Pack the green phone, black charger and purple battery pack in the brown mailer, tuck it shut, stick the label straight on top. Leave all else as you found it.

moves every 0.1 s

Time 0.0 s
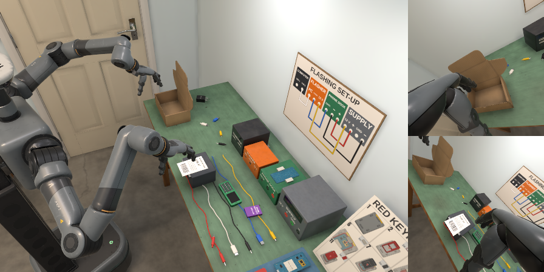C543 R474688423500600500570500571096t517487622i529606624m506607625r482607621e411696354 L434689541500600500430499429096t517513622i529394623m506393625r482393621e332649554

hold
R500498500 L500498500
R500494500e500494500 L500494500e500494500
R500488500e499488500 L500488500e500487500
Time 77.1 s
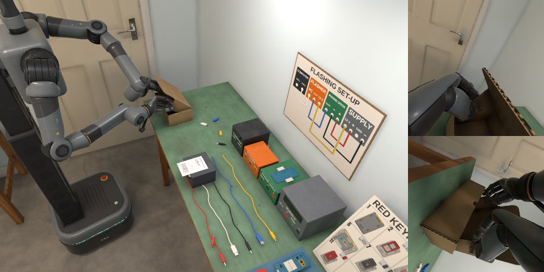C543 R457717545593524527474492596000t515532623i523546623m506547622r488534612e356696449 L440717585579549536542498409000t517457622i524443623m506442624r486441619e369641594

hold
hold
L500501498t504484493i499511496m500507497
L499501498t502493498i500504499m500503499
L498500498t500501500i500499500m500499500
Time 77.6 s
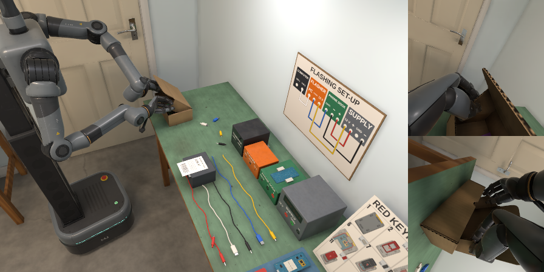C543 R457718545593524527474492596000t515532623i523546623m506547622r488534612e356696449 L440717584579549536542498409000t517458623i524442624m506442625r486441619e369641594

L496498498500501502500i500499500m500499500r500499500
L488492494501504505500t500501500i500499500m500498500r500497500
L478486490503508507500t500502500i500499500m500498500r500497500
L472479486504511509500t500505500i500497499m500496499r500495500
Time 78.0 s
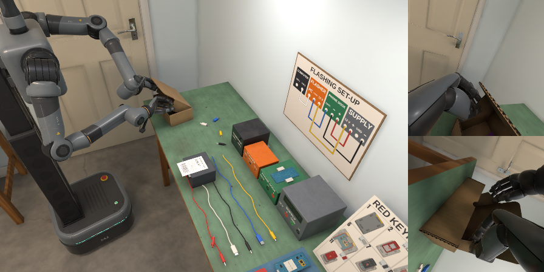C543 R457718545593524528474492596000t515533623i523547624m506547622r488535612e356696449 L433712581579554530534503406004t517459623i525438625m506439625r486438619e369636597

L470475483505513510500t500514500i501490499m500490499r499489501
L477478486506514511500t500519501i501484500m500486500r499485501e501466503
Rm500497498r499511508 L486483489506514511500t500522501i502481501m500485501r499487502e502463496
L491484491506514511500t500521501i502482501m500483501r498482501e502462491
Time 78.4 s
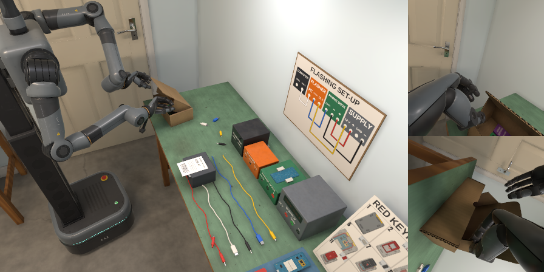C543 R457718545593524528474492596000t515533623i523547624m506547622r488535613e356696449 L425704575576562520515513402036t517477624i526424624m506426625r485424621e369621599

L493483491506514511500t500520500i502482500m500482500r498481500e500462491
L494483491506513511500t500520500i502483500m500481500r498483500e497467495
L496483491506513511500m500488500r499487499
L497483490506514511500i500496500
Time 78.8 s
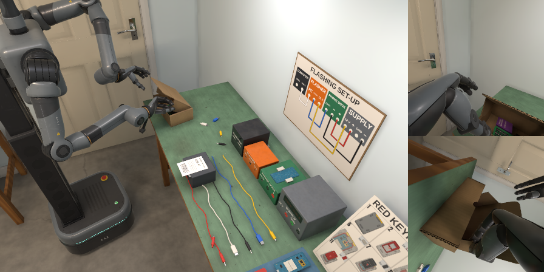C543 R457718545593524528474492596000t515532623i523546624m506547622r488535613e356696449 L421696570567574510489524404083t517502624i528401625m506404625r483402621e368607597

L499483490506514511500i500501500r500498500
L501484491506514511500m500500499r500502500
L504484491506514510500
L507486492505514510500
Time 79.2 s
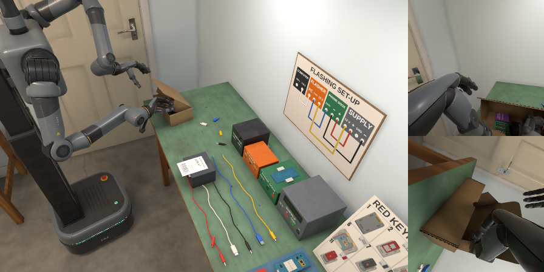C543 R457718545593524528474492596000t515532623i523547624m506547622r488535613e356696449 L421689566556583504465528411084t517503624i528403625m506403624r483403621e364596598

L510487492505514511500
L512488493506514511500
L514488493506514510500
L516489493506513510500
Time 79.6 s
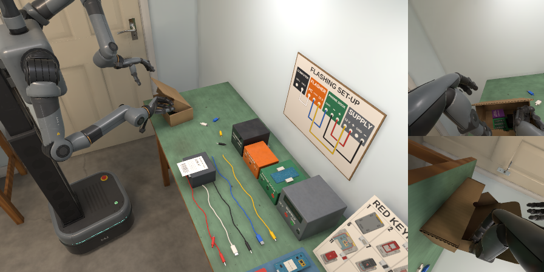C543 R457718545593524528474492596000t515532623i523547624m506547622r488535613e356696449 L426684562543590501443528423084t517503624i528403625m506403624r483403621e360589599

L517490493506514511500
L517493494505514511500
L515497494505514510500
L513504494505514510500
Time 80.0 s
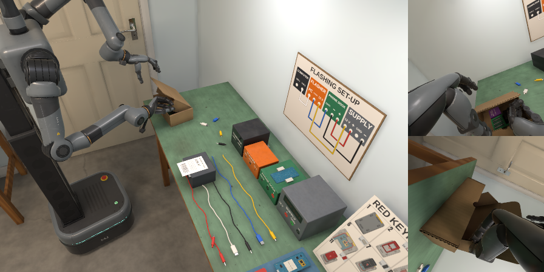C543 R457718545593524528474492596000t515532623i523547624m506547622r488535613e356696449 L432681560530595501426524437084t517503624i528403625m506403624r483403621e358586599

Rt503518494i499490496m500498499r499507505 L512511494506514510500
R500504500t501506499i500497499m500499500r500503502 L510518495505513510500
R499504500t500499500i500501500m500501500r500501500 L507520497504511509500
R497503499499500502500t500499500i500502501m500502500r500502501 L505521498503509506500
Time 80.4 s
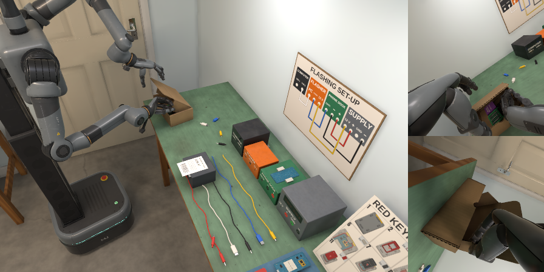C543 R457719545593525528474492596000t515530624i523546624m506547622r488534612e356696449 L435688557516599504412516455084t517503624i528403625m506403624r483403621e361590599

R494501499t500499499i500503501m500503500r500503501 L502521499502506504500
R482496495t501499499i500505501m500503500r500504501 L501513500
R471491489499500501500r500503501
R474487478497499505500t501494500i501513501m500511501r499514504
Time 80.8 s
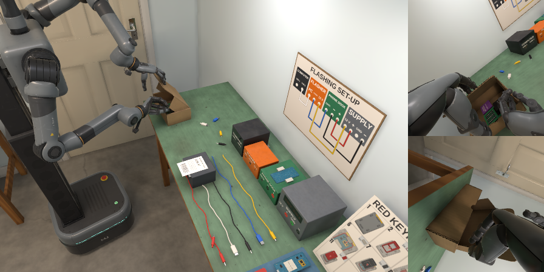C543 R448717541592528527474493596004t516528623i524547624m506551622r488538613e349695446 L436694557513599505410514460084t517503624i528403625m506403624r483403621e363594598

R487485468495499509500t501490500i502521501m500516502r498524506e495482468
R506487460493499513500t501486500i502523500m500520502r498528506e516477461 L500500499i500501500
R520489458492498516500t501502500i501507499m500504501r499512504e536471457
R528488465492498517500t500501501i500504500m500504501r499509502
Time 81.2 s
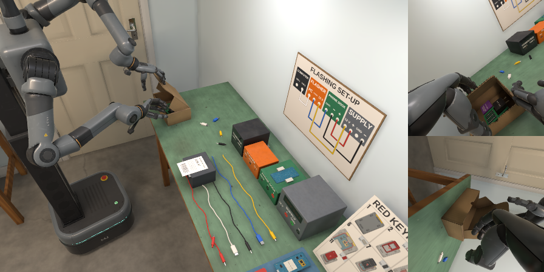C543 R450713527585546526472497596034t517518623i526569625m506569624r486564620e354685430 L436694557513599505410514459084t517503624i528403625m506403624r483403621e363593598

R532488476492499518500t500497500i501506500m500506500r499510501 Li500501500
R534490490493500518500t500488500i501513500m500514500r499515501
R537491501494500518500t500483500i502517500m500516500r498518500
R540493510494500519500t500486500i501514500m500514500r499514500
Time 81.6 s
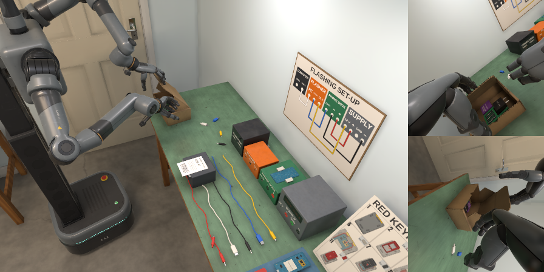C543 R464710521569569521471500596052t517511624i526579625m506579624r485578621e379674425 L436694557513599505410514459084t517503624i528403625m506403624r483403621e363593598

R542493515495501519500t500493500m500509500r499510500
R543493517495501519500t500499500e556491534
R541494517495500518500t500502500 Li500502500
R537494519495500518500
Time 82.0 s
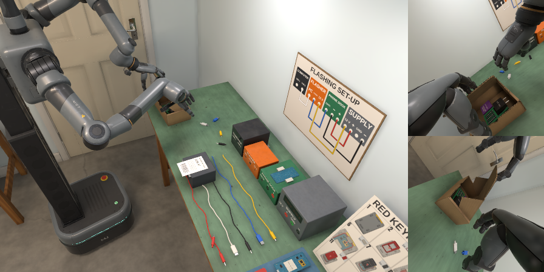C543 R484708529544589513472500596066t517505624i527588625m506588624r484588621e404669439 L436694557513599505410514459084t517503624i528403624m506403624r483403621e363593598

R533496521495501518500t500501500 L498501500
R527499527495501517500 L492506497500500502500
R519503534495501516500 L486512494499500503500
R508508543496501513500 L481520493i500501501
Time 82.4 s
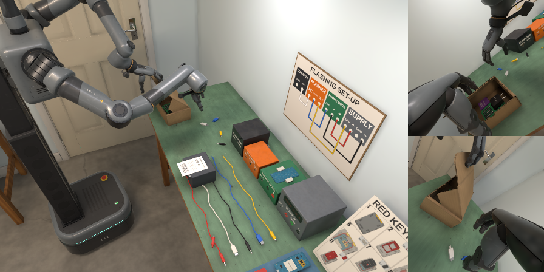C543 R493709541520598506473500596066t517505624i527588625m506588624r484588621e421664462 L432697555511599505409512459084t517503624i528403624m506403624r483403621e363594597

R497513550497501511500 L479526492
R489517552497500509500 L480531491500500501500
R486518551498500508500 L482534492
R484519546498501508500 L486535494
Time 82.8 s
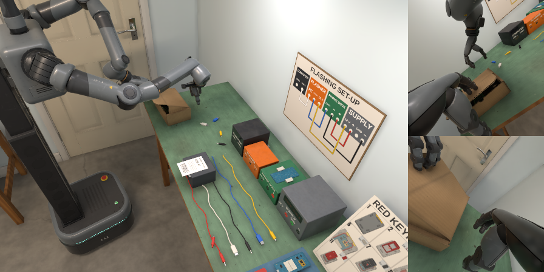C543 R488717563505600502473500596066t517505624i527588625m506588624r484588621e424661486 L424711552510599505409511459084t517503624i528403625m506403624r483403621e367600594

R484520538498501507500 L489533495
R483523524 L492530497i500502500
R483526511 L495527498
R483527502 L497524498m500501501
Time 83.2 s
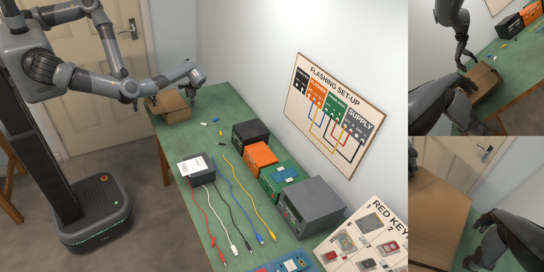C543 R480727572500600500474500596066t517505624i527588625m506588624r484588621e422662497 L421723551510599505409511459084t517503624i528405625m506402624r483403621e370610591

R485523500 L498523498i500499500
R491515499500500500500 L501521500
L504519501
L507519503
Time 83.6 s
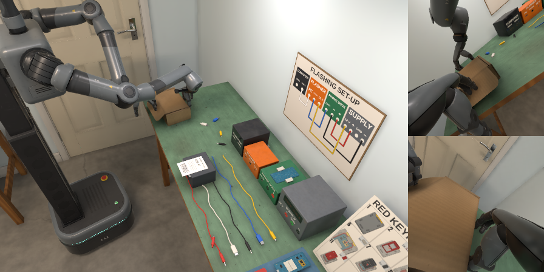C543 R476732572501600500474500596066t517505624i527588625m506588624r484588621e420666495 L421730551511599505410512459084t517503624i528403625m506403625r483403621e372616589

L508516504
L502506502
L497493499
Rt502500500 L493478497499500501500i500498499
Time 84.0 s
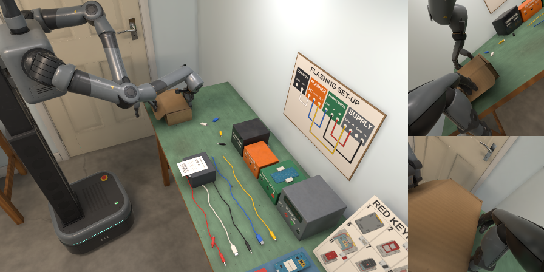C543 R477733572500600500474500596066t515505624i527588625m506588624r484588621e420666495 L421731551510599505409511460083t517503624i528405625m506404625r483403621e372617589

L493468497500500499500i500497499
Rt502500500 L501464501501500497500m500499499
L510466504502500496500
L522475510503500495500i500500501
